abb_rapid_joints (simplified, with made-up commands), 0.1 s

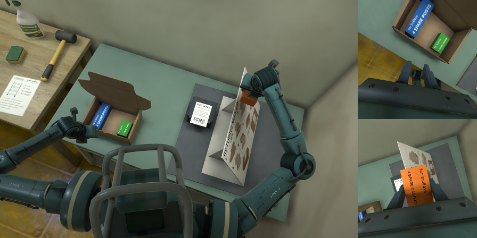R joints 99 45 -69 84 77 -103 48, 567 -288 388, 36 -5 -93, -21 -98 -3, 59. L joints 64 94 -74 132 80 -66 53, 344 345 157, 25 -11 -96, 19 -97 16, 31. Torso joints 432. Base. Camera -33 -59 1262, 44 3 -90, 17 -98 5
T_ROB_R: MoveAbsJ [98.9,45.2,-69.3,84.2,77.4,-102.5,47.9], v10, fine, tool0;
T_ROB_R: g_MoveTo 59.2;
T_ROB_L: MoveAbsJ [63.8,94.1,-74.2,132.4,80.0,-66.0,52.6], v10, fine, tool0;
T_ROB_L: g_MoveTo 30.6;
Set_torso [432.3];
Set_base [0.0,0.0,0.0];

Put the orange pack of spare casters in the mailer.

T_ROB_R: MoveAbsJ [98.9,45.1,-69.2,84.3,77.4,-102.6,48.1], v30, fine, tool0;
T_ROB_R: g_MoveTo 56.9;
T_ROB_L: MoveAbsJ [63.7,94.2,-74.3,132.4,80.1,-65.9,52.5], v30, fine, tool0;
Set_base [-0.5,8.0,-0.2];
